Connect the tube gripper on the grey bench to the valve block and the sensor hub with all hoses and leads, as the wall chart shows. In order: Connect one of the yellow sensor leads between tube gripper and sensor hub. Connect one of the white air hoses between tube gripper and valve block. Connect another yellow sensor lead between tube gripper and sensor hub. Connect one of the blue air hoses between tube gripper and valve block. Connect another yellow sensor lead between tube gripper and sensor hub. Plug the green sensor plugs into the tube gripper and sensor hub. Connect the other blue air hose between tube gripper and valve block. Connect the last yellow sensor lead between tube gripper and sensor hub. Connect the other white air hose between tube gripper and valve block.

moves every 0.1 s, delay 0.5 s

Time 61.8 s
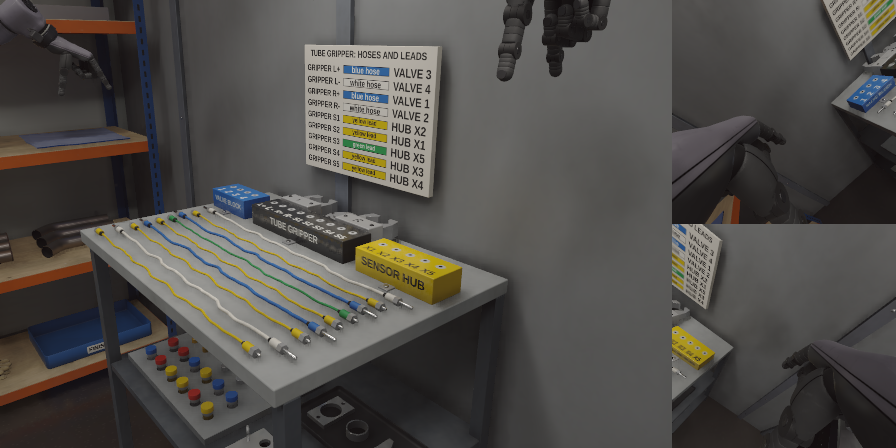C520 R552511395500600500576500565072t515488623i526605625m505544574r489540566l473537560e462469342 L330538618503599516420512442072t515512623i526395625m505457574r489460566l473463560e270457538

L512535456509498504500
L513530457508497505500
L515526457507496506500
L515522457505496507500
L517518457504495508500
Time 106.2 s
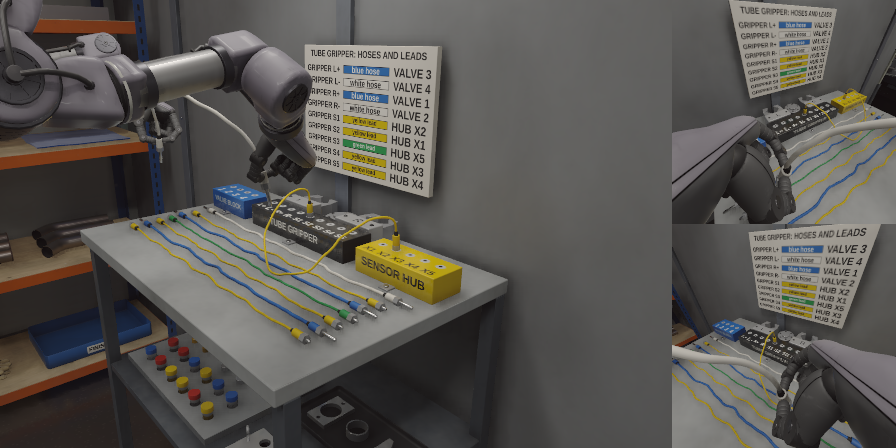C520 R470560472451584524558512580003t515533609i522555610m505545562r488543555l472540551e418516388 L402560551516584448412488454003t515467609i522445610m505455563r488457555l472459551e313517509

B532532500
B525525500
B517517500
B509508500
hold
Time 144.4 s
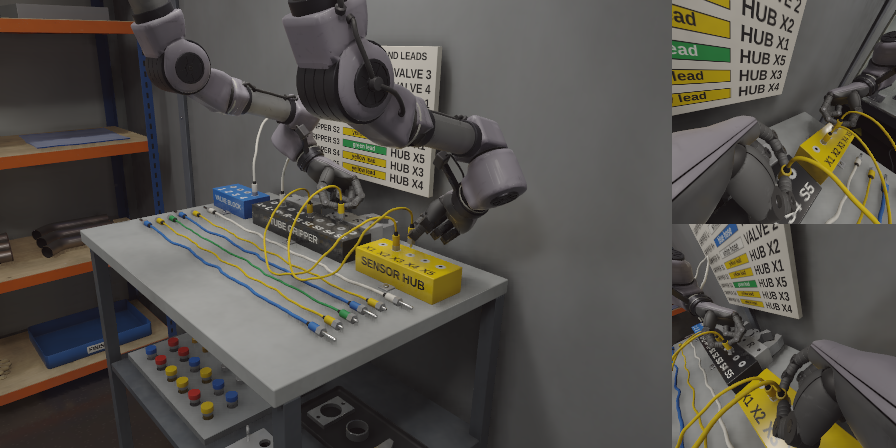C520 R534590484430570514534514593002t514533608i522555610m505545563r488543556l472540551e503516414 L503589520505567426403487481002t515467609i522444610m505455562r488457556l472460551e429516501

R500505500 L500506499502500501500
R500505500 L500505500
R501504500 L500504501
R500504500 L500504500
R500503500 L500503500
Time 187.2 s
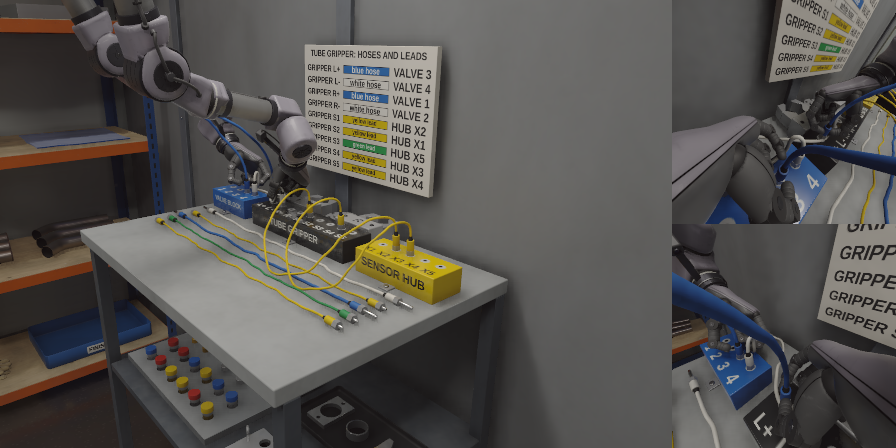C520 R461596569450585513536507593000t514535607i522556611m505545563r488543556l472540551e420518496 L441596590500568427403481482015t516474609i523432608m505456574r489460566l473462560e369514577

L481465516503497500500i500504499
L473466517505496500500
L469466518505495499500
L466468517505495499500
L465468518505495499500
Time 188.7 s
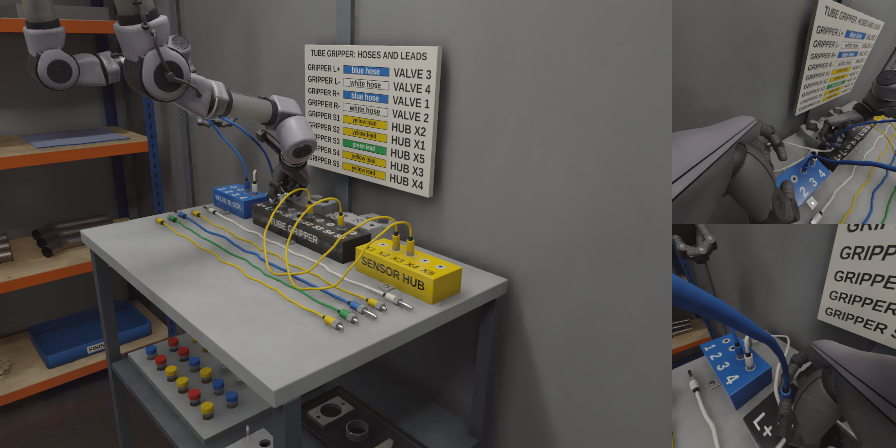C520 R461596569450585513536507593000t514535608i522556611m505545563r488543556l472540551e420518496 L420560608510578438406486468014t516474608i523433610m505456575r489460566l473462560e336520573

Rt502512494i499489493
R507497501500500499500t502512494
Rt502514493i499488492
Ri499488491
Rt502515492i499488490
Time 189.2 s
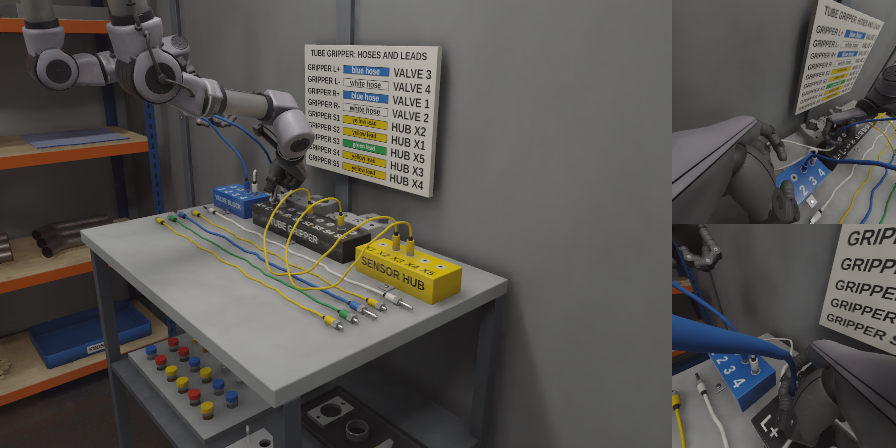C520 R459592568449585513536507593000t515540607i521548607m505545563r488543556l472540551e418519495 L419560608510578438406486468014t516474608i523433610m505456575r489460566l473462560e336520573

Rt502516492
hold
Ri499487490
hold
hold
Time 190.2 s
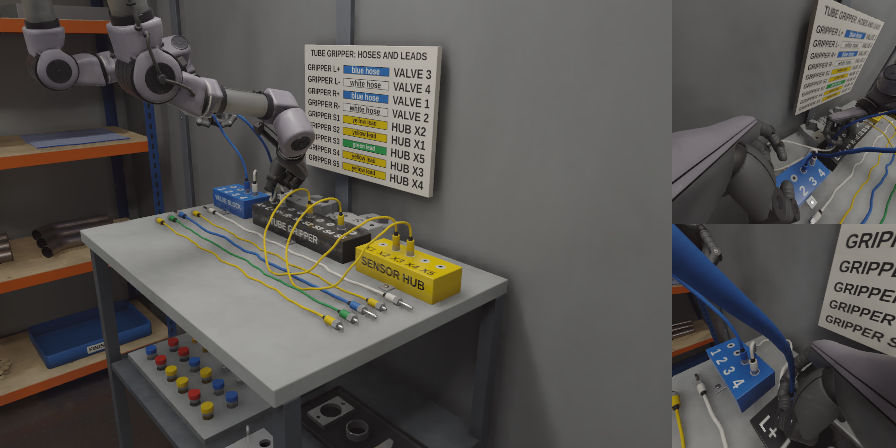C520 R459592568449585513536507593000t515540608i521547609m505545563r488543556l472540551e417519495 L419560608510578438406486468014t516474608i523433610m505456575r489460566l473462560e336520573

hold
hold
R501500500
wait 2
R502499501t504514492i499488490
Rt504513492i499489490
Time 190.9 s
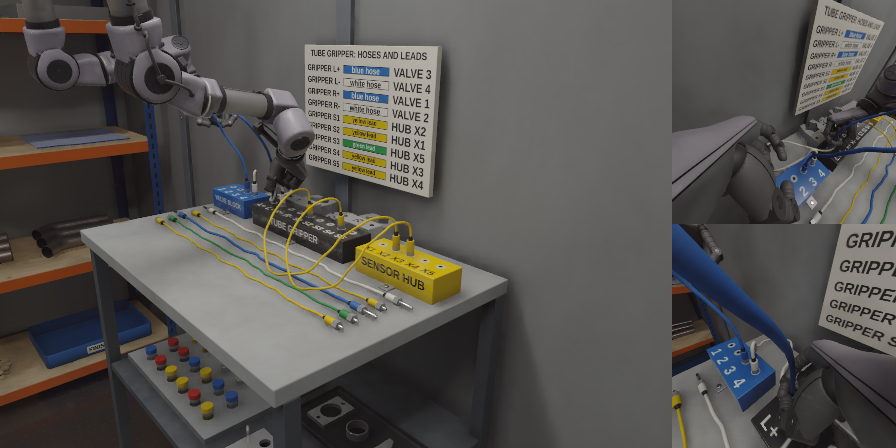C520 R459592568449585513536507593000t514541608i521547609m505545563r488543556l472540551e417519494 L420560608510578438406486468014t516474608i523433610m505456575r489460566l473462560e336520573

Rt503510493i499492491m500500501r500499501l500500501
Rt502499498i501504497m500499505r500498504l500499504
Rt501486502i502518501m500498508r500499506l501498506
Rt501481502i502522502m500500506r500498507l500499505
Ri502518503m500500506r500498506l500499504
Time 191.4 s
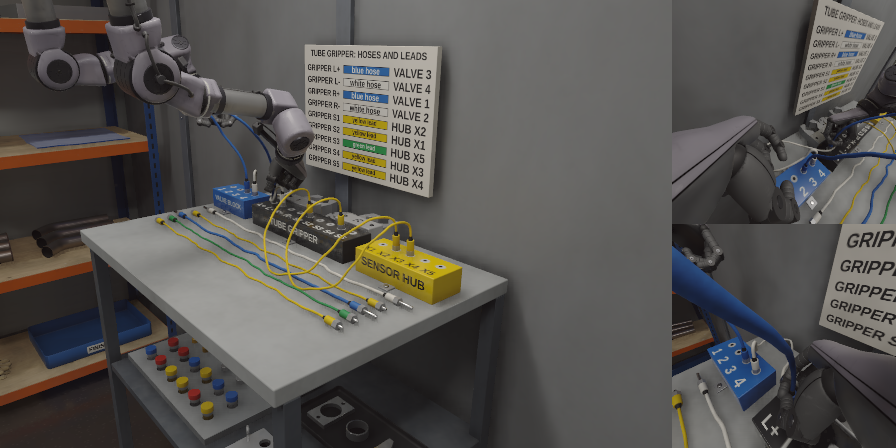C520 R459592568449585513536507593000t513542607i521547609m505545563r488543556l472540551e417519494 L420560608510578438406486468014t516474608i523433610m505456575r489460566l473462560e336520573

Rt500493500i501507501m500500504r500499504l500499503
Rt500499500i500501500
Ri500498500
hold
Rt501501500
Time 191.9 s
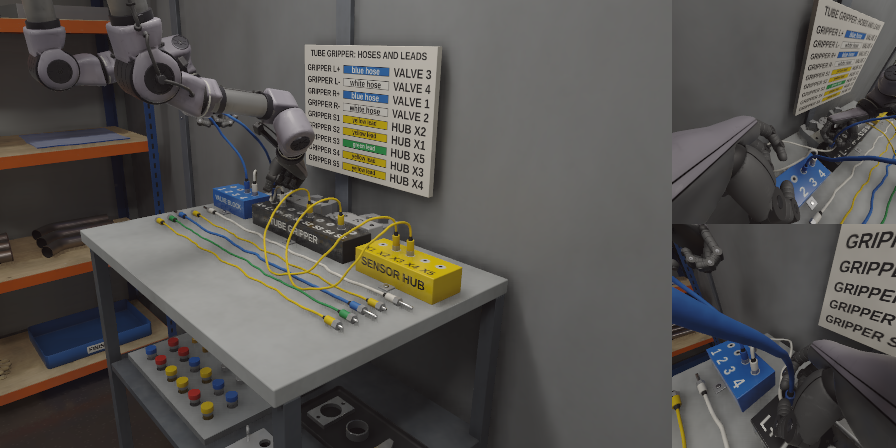C520 R459592568449585513536507593009t515530608i522563609m505543570r489541562l473538556e417519494 L420560608510578438406486468014t516474608i523433610m505456575r489460566l473462560e336520573

Ri500499500
hold
Rt500501500i500499500
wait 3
R505500501500504502500
R509501502499508504500
R509501502498509505500
R505501502498509505500
R503503501
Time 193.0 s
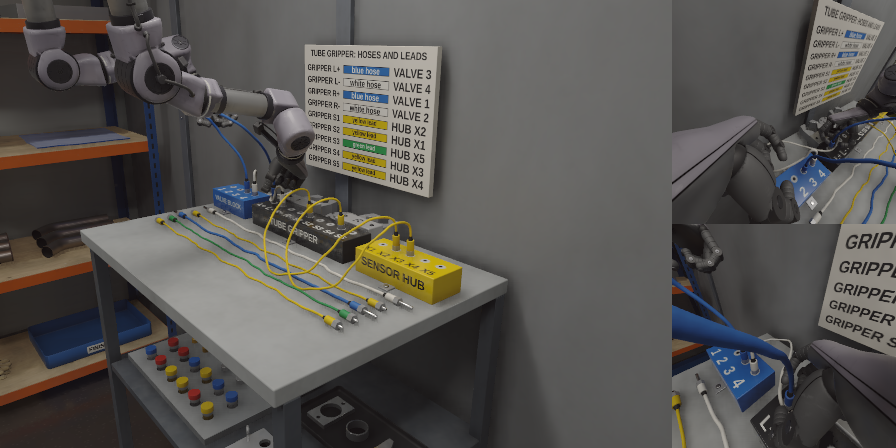C520 R459592568449585513536507593016t515525608i523568610m505543574r489540566l473537559e417519494 L420560608510578438406486468014t516474608i523433610m505456575r489460566l473462560e336520573

R501505500500502501500
R501504500
hold
hold
Ri500498500
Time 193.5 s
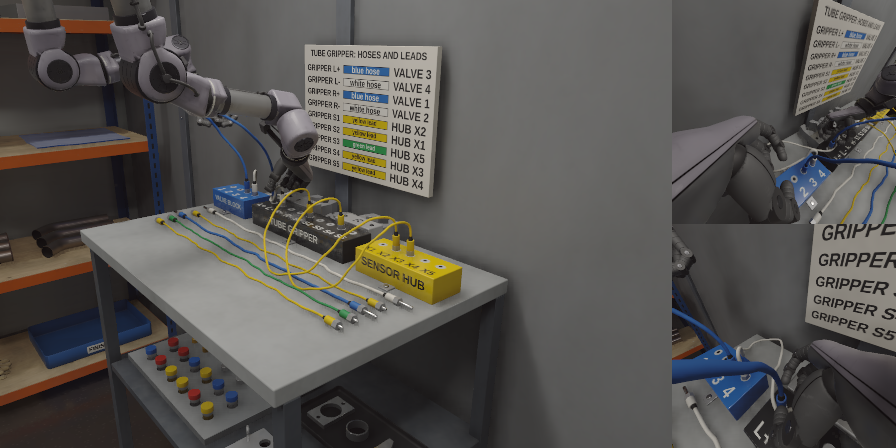C520 R462592569445582518546512588016t515525608i523568610m505543574r489540566l473537559e419519494 L420560608510578438406486468014t516474608i523433610m505456575r489460566l473462560e336520573

Rt500504501i500495500
Ri500495500
Ri499495500
Rt499503500i499495500
Ri499495500
Rt499503500i499495500
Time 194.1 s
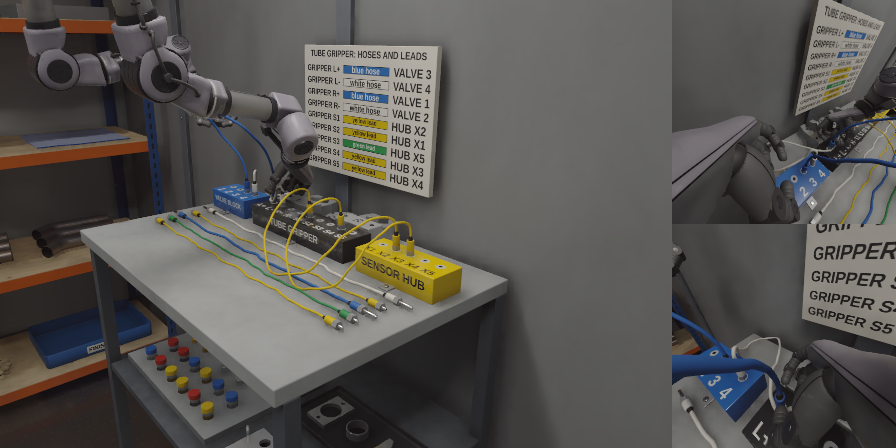C520 R462593569445581519548512587015t516525608i523567610m505543574r489540566l473537559e420518495 L420560608510578438406486468014t516474608i523433610m505456575r489460566l473462560e336520573

Rt499504500i499495500
Rt499504500i499495500
Rt500502500
Rt500506498i499494497m500500499r500500499l500500499
Rt501512495i499490493m500500497r500500497l500500498
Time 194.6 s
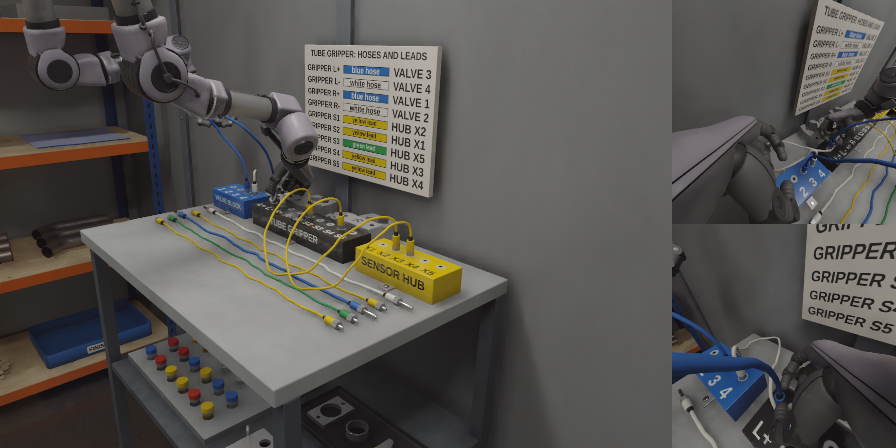C520 R462593569445581519548512587007t516529609i522559610m505543574r489540566l473537559e420518495 L420560608510578438406486468014t516474608i523433610m505456575r489460566l473462560e336520573

Rt502516493i499486490l500500497
Rm500500497r500500497
Rm500500497r500500497l500500498
Rm500500497l500500498
Rm500500497r500500497l500500498
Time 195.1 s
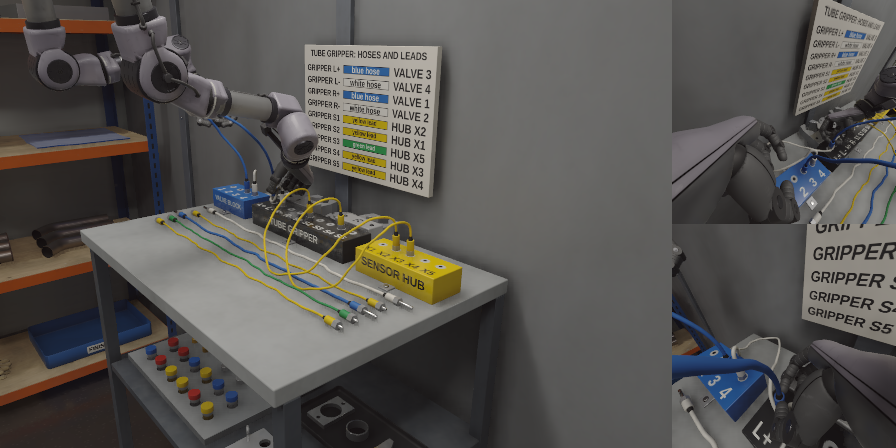C520 R463593569445581519548512587003t516531609i521554611m505543574r489540566l473537559e420518495 L420560608510578438406486468014t516474608i523433610m505456575r489460566l473462560e336520573

hold
Rm500500497r500501497l500501498
hold
Rm500500497r500501498l500501498
hold
hold
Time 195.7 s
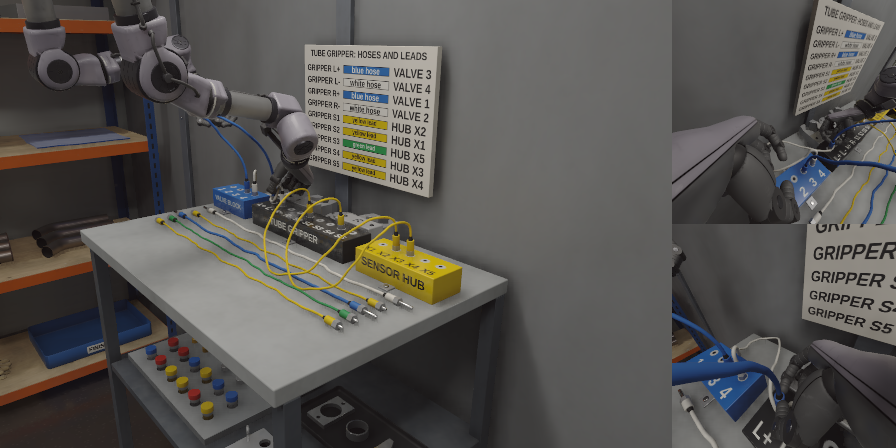C520 R462593569445581519548512587002t516531609i521554610m505544567r489540560l473537554e420518495 L420560608510578438406486468014t516474608i523433610m505456575r489460566l473462560e336520573

Rt502514494i499488492m500501500r500501500
Rt501507497i500497496m500500504r500499504l500500503
Rt500500499i501507499m500498507r500498507l500499505
Rt500497500i501511500m500498508r500498507l500499505
Rt500496500i501511500m500500506r500500506l500499505
Rt499497500i500505500m500502504r500500503
Ri500501500
hold
R500500500
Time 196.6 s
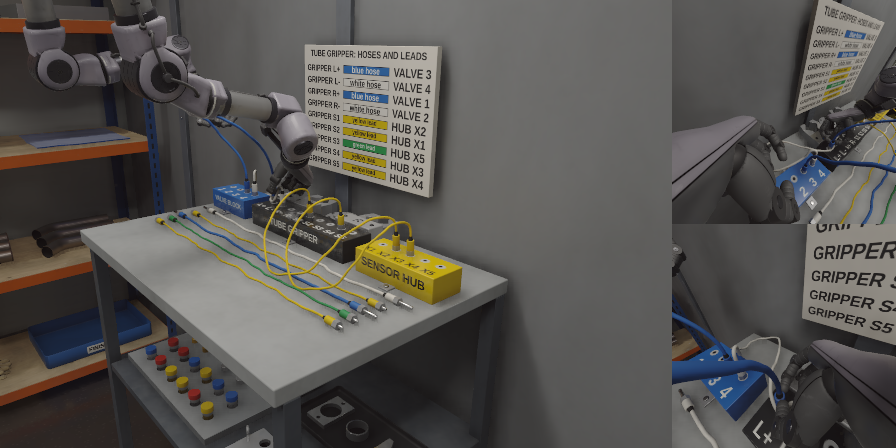C520 R462593569445581519548513587003t516532608i522555609m505543567r489540561l473538555e420518495 L420560608510578438406486468014t516474608i523433610m505456575r489460566l473462560e336520573

R498501499t499500501
R496502499t499501501
R496502499
R497501499500500501500
hold
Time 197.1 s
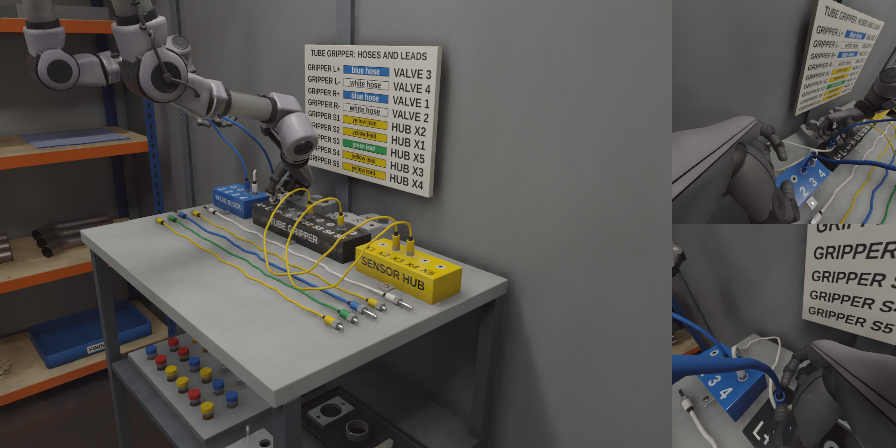C520 R462593569445581519548512587013t516527608i523565610m505544574r489540566l473537560e420518495 L420560608510578438406486468014t516474608i523433610m505456575r489460566l473462560e336520573

Rt500500499
hold
hold
Rt501503500i500497500
Rt500505500i499495500
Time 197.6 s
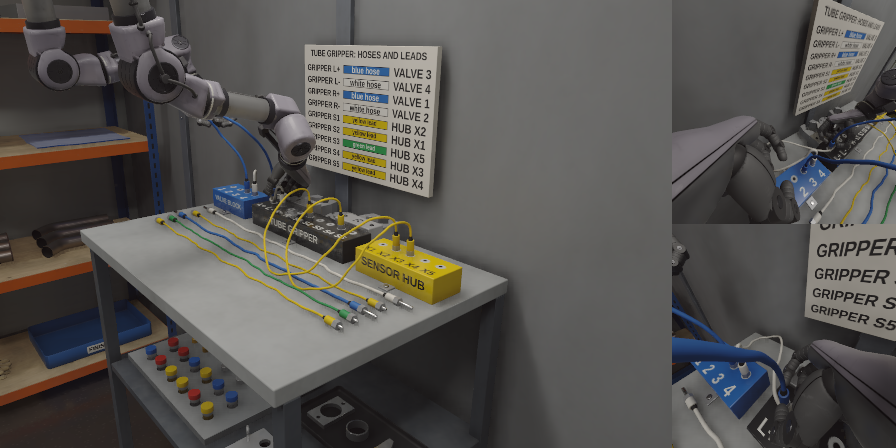C520 R461594569444581519548513587012t515528609i523565610m505544574r489540566l473537560e419519494 L420560608510578438406486468014t516474608i523433610m505456575r489460566l473462560e336520573

hold
Rt500503500i500495500
Ri499495500
Rt500502500i500499500
Rt500498500i500499499
Rt501504498i500494497m500500499r500500499l500500499
Rt501510495i499489494m500500497r500500497l500500497
Rt502513494i499487492
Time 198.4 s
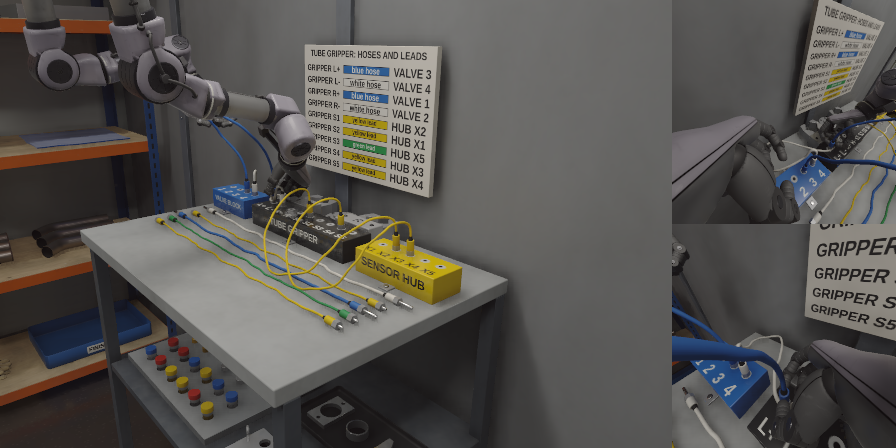C520 R461594569444581519548513587004t515532608i522560610m505544574r489540566l473537560e419519494 L420560608510578438406486468014t516474608i523433610m505456575r489460566l473462560e336520573

Rt502513494i499487492m500500497r500500497l500500497
Rt502510496i499489494m500500497r500500497l500500498
Rt501506498i499492497m500500497r500500497l500500498
Rt501505498i499493497m500500497r500500497l500500498
Rm500500497r500501497l500501498
Rm500500497r500501497l500501498
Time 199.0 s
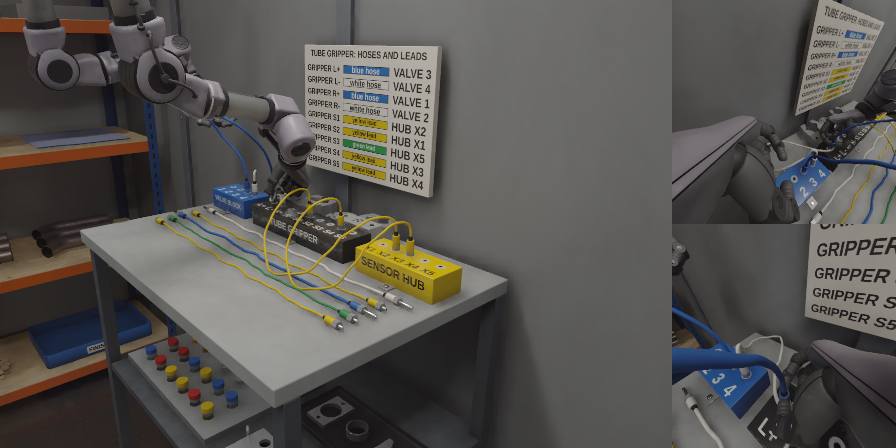C520 R461594569444581519548513587002t515534608i522557609m505544571r489540563l473537557e419519494 L420560608510578438406486468014t516474608i523433610m505456575r489460566l473462560e336520573

Rt501506498m500500497l500501498
hold
Rt501507497i499492496m500501498r500501499l500501499
R500499500t501508497
R500497500r500501499l500501499
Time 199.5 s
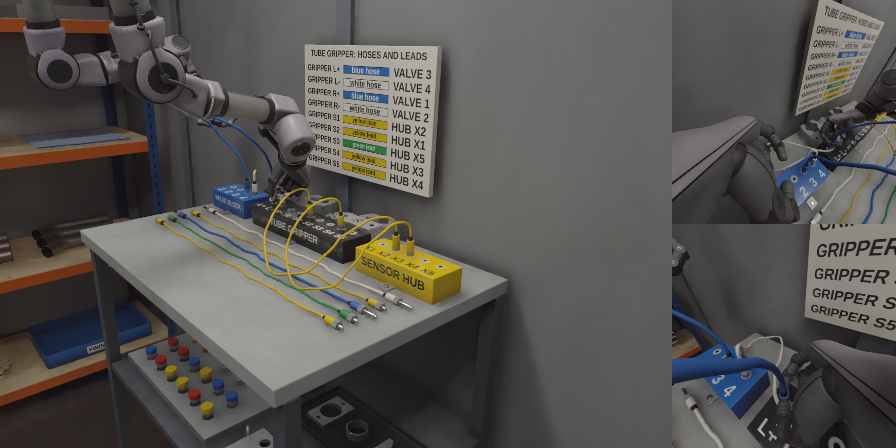C520 R461594569444581519548513587002t515533608i522557610m505544566r488541558l473538553e419519494 L420560608510578438406486468014t516474608i523433610m505456575r489460566l473462560e336520573

R500495500i499491495r500501499l500501499
R500494500t502510496i499489494
R501493500t503511495i499487493
R501493500t504513493i499486491
R502493500t504515493i499484490
R503495499t504516492i499486490
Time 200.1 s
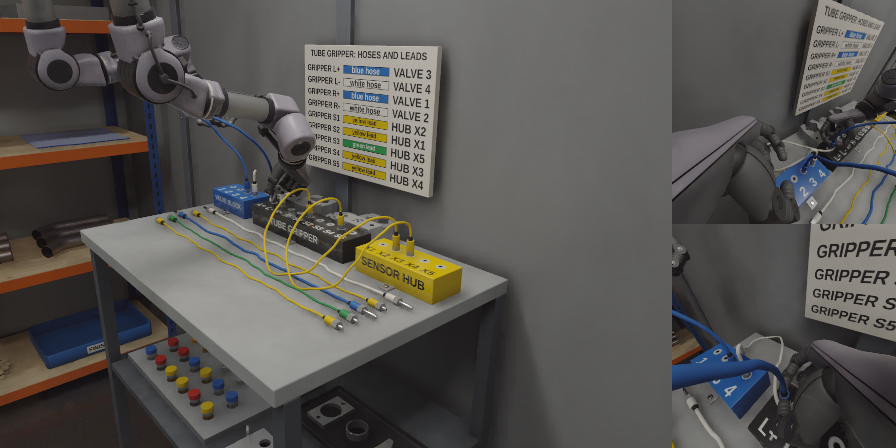C520 R461593569444581519548513587002t514534608i522557610m505545563r488542556l472540551e418519494 L420560608510578438406486468014t516474608i523433610m505456575r489460566l473462560e336520573

R505494500t503516492i499487491
R506493500i499488492
R505493500t502514492i499487491
R505493501t502515492i499486490
R505494501t503516491i499486489
